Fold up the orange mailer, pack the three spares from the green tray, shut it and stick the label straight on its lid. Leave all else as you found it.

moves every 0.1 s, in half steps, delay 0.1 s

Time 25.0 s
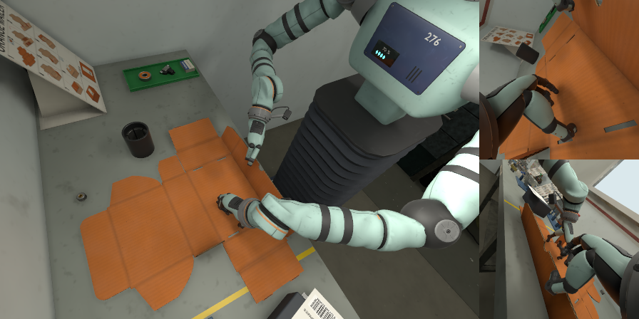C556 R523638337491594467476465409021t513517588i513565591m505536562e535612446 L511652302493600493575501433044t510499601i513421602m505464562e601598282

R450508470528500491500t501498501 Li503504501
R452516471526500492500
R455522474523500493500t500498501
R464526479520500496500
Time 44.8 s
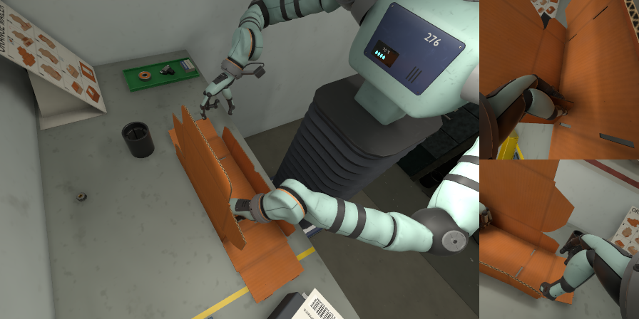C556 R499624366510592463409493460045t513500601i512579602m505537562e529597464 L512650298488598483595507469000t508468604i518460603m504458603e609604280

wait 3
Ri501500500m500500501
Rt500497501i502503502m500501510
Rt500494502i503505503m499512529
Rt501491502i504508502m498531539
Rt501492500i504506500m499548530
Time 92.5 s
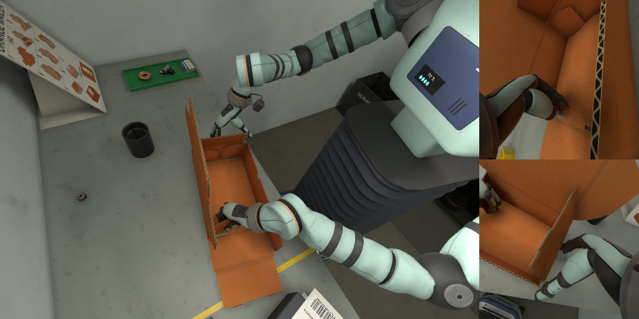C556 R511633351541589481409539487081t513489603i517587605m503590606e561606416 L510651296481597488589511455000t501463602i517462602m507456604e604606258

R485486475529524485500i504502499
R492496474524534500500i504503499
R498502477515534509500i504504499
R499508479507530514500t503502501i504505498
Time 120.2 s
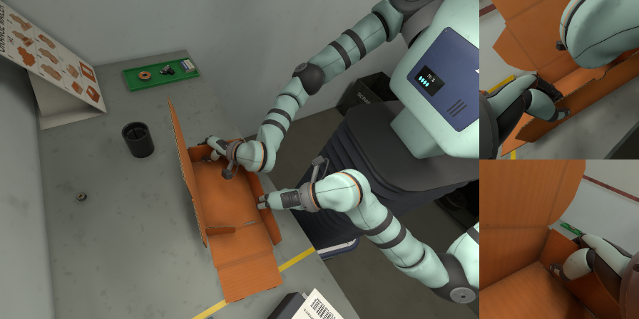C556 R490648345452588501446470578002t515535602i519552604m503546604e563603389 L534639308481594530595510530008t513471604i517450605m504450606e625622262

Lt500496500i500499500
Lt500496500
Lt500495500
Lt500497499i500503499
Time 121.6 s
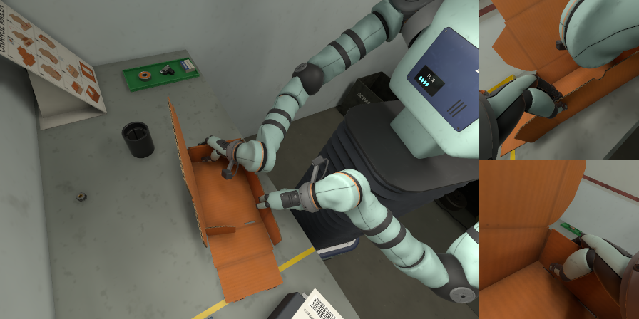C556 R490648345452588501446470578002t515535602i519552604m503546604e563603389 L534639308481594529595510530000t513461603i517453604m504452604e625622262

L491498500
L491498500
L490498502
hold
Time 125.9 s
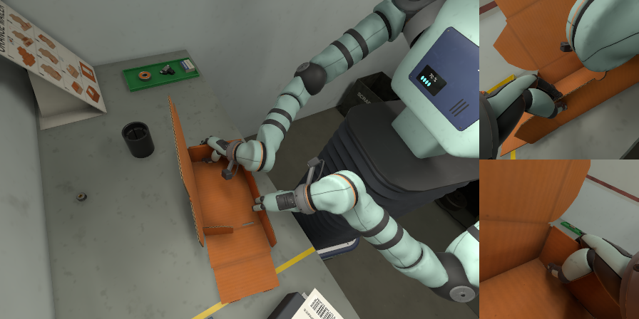C556 R490650346454589502445470578006t519532601i514550603m503551603e563603388 L531639306481594530595509531000t513461602i518453604m504452604e622621262

Ri501495498
Rt500501499 Lt505475484i499521489m500510495
Rt500502499i501495498 Lt502491496i500507497m500503499
Ri501494498 Lt500501500i500499500m500499500
Rt500503499 Lt500501500i500499500m500499500
Rt500503498 Lt500501500i500498500m500498500
Ri501493498 Lt501501500i500498500m500498500
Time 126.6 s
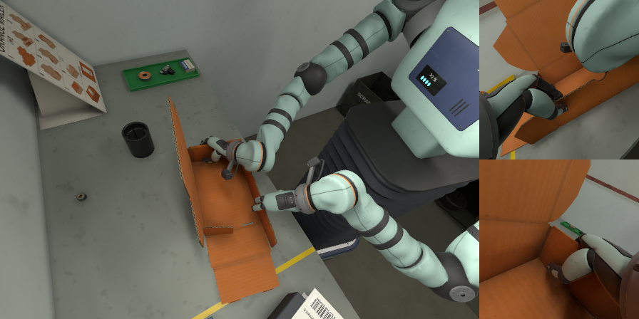C556 R490650346454589502445470578006t519532601i514550603m503551603e563603388 L531639306481594530595509531001t512464603i518451605m504450605e622621262

Rt500504498 Lt501507500i500494500m500494500
Lt500518501i500489500m500489500
Lt500516501
Rt500505498i501493497 Li500495500m500495500
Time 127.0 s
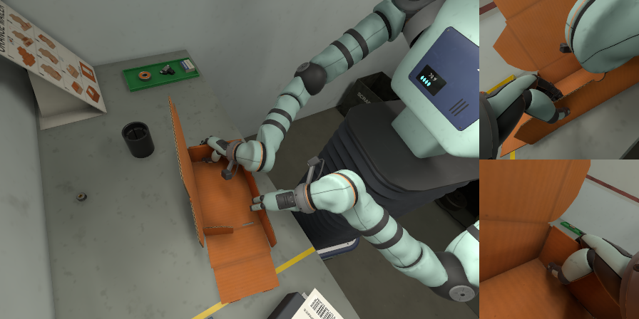C556 R490650346454589502445470578005t519532600i514550603m503551603e563603387 L531639307481594530595510531020t513475604i518442605m504442605e622621263

Ri501492497
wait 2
Rt500506498i501492497
L496496498
Ri501491496 L498474490
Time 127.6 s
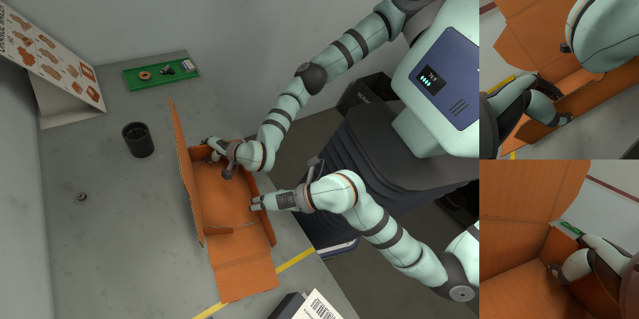C556 R490650346454589502445470578005t519533600i514550603m503551603e563603387 L531639307481594530595510531030t513482604i518440605m504439605e622621262

L498452481
L496450480498506499500
Rt500506498 L491458481496512500500
L484474482493520501500
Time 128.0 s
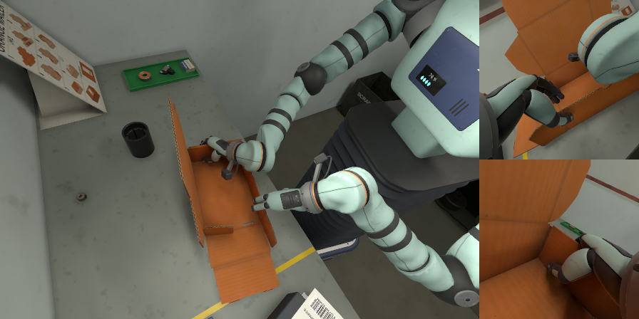C556 R490650346454589502445470578004t520533600i514549603m503551603e563603387 L532630304481594529595510529030t513482604i518440605m504439605e620618260

Ri502490496 L479488484490528502500e486466460
L476496485490532502500
Rt500507498 L477496483490534502500
L476496485490534502500
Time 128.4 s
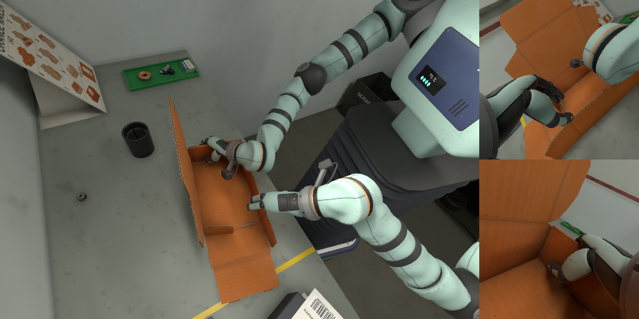C556 R490650346454589502445470578004t520533600i514549603m503551603e563603388 L529626300485595526599513509030t513482604i518440605m504439605e617611252

L476496485490532502500
Ri501489496 L476496485490532502500
L476496485489532504500
L474498485489532506500
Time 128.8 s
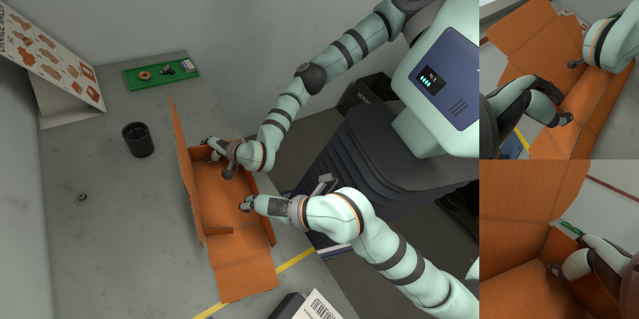C556 R490650346454589502445470578004t520533601i514550603m503551603e563603388 L525626297489597522598514486030t513482604i518440605m504439605e613605247

L473500487487532505500
Rt500507497i502489496 L471502491486532507500
L468504492486530507500
Ri502488495 L468504492484530506500
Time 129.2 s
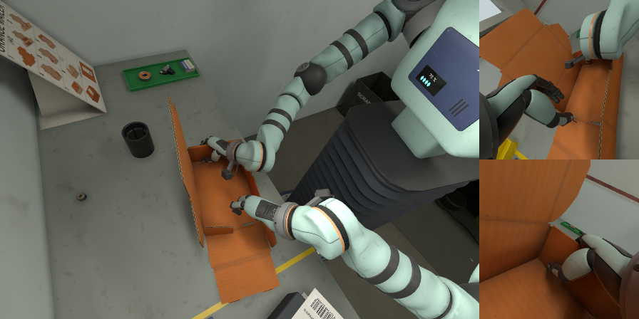C556 R490650346454589502445470578004t520533601i514549603m503551603e563603388 L520625294489598514589516458030t513482604i518440605m504439605e609600246

L468504492483530508500
L468504492485530508500
L471504491486530507500
Rt500507496 L471504491486530507500
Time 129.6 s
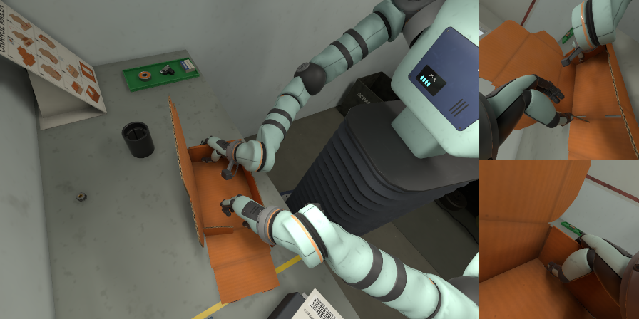C556 R490650346454589502445470578004t520533601i514549603m503551603e563603388 L514626291486599505576514436030t513482604i518440605m504439605e603596248

L468504492485530508500
L472508494485528508500
Ri503488495 L477516493486524507500
L485526495492514503500
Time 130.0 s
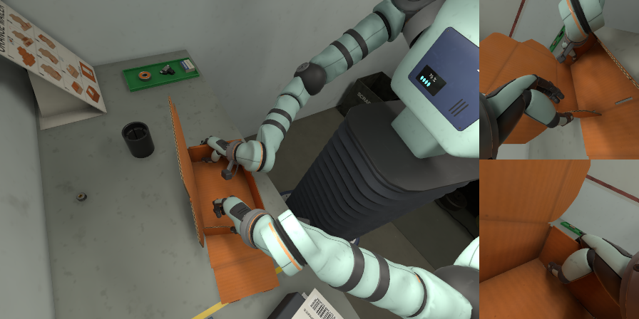C556 R490650346454589502445470578004t520533600i514549603m503551603e563603388 L508627290480598498558510419030t513482604i518440605m504439605e597593252

Ri502487494 L496538498497506501500
Ri501487494 L501546498497502501500
Rt499508497 L502546501
L499530502
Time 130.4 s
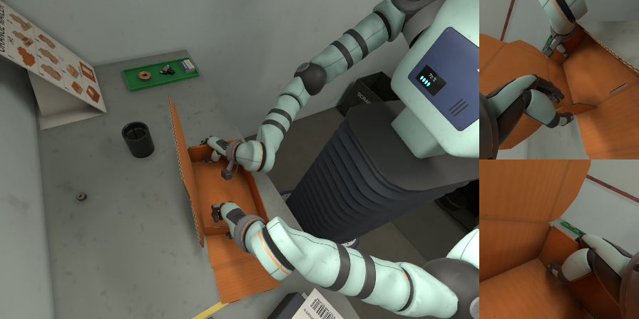C556 R490650346454589502445470578004t520533600i515549603m503551603e563603387 L507633289478597496552508415030t513482604i518440605m504439605e597596255

hold
Ri502487494
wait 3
L494502499
Rt499509497 L492504498
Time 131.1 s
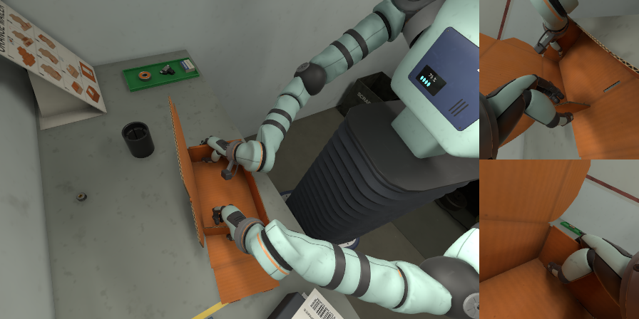C556 R490650346454589502445470578004t520533600i515549603m503551603e563603387 L508638289478597495552508415030t513482604i518440605m504439605e597597256

hold
Ri501486493
hold
hold
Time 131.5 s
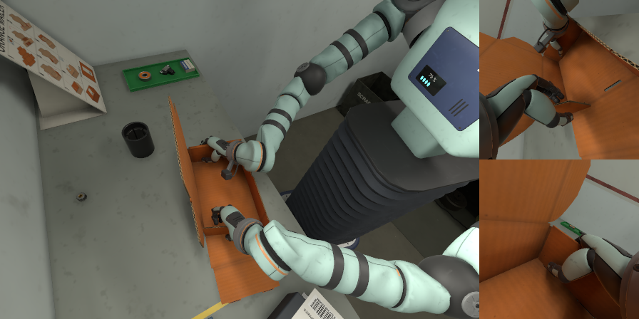C556 R490650346454589502445470578004t520533601i514549603m503551603e563603387 L507639289478597495552508415030t513482604i518440605m504439605e597597256

Lt500496500i500504500m499504500
hold
Lt500496500m500504500
Lt500497500i500504500m500504500
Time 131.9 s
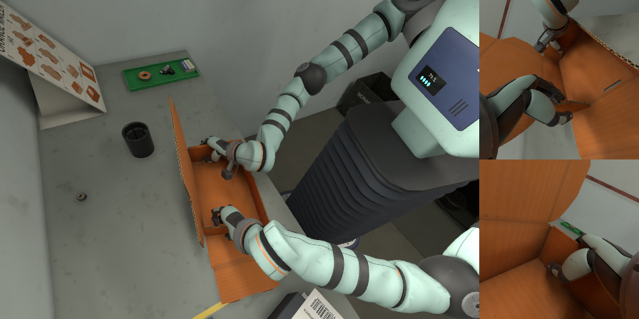C556 R490650346454589502445470578004t520533601i514549603m503551603e563603388 L507639289478597495552508415023t513479604i518443605m503442605e597597256

Lt500497500m500504500
Lt500497500i500504500m500504500
Li500504500m500504500
Lt499497500i500504500m500504500
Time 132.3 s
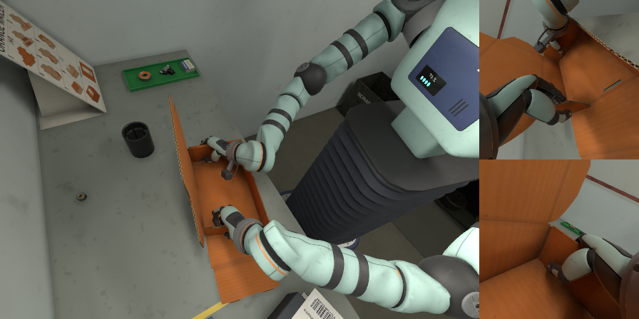C556 R490650346454589502445470578004t520533601i514549603m503551603e563603388 L507639289478597495552508415016t513475604i518447605m503447605e597597256

Lt499497500i500504500m500504500
Lt500497500i500504500m500504500
Rt499509496i503486494 Lt500497500i500504500m500504500
Lt500500501i500504500m500499500
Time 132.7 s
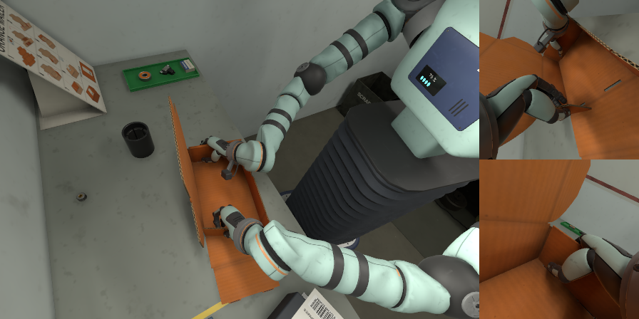C556 R490650346454589502445470578004t520533601i514549603m503551603e563603388 L507639289478597495552508415009t513473604i518451605m503451605e597597256

Lt500501500i500504500m500499500
Li500505500
Ri501485493 Lt501492498i500503499m500503499
Lt503475490i499513493m501509496
